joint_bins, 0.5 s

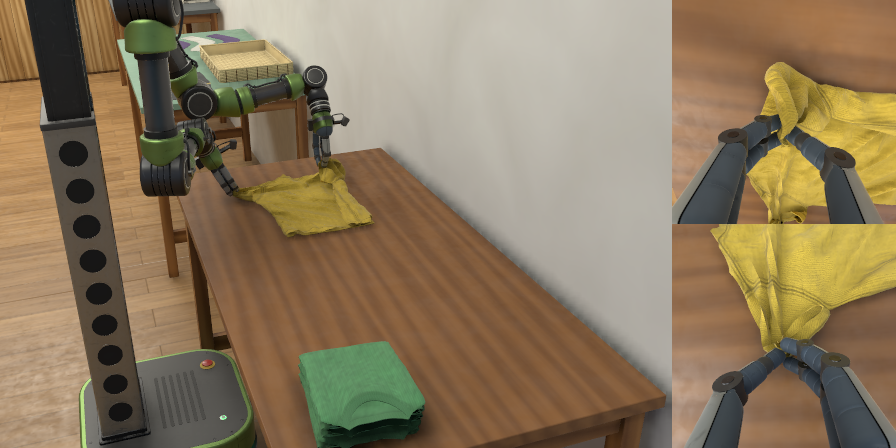R joints -72 -10 103 -9 -47 156, 279 147 33, 44 0 -90, 0 -100 0, 0, tips 0 -7 146, 12 5 148, -12 5 148. L joints 1 15 83 40 -98 94, 561 159 70, 0 0 -100, -1 -100 0, 0, tips 0 7 146, 12 -5 148, -12 -7 148. Torso joints 689. Base. Camera -51 -1871 876, 27 86 -43, 95 -31 -3

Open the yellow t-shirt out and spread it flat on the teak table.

128 128 128 128 128 128 0 128 128 128 128 128 128 128 128 128 130 130 137 130 124 128 0 128 128 128 128 128 128 128 128 128 128 128 128 128
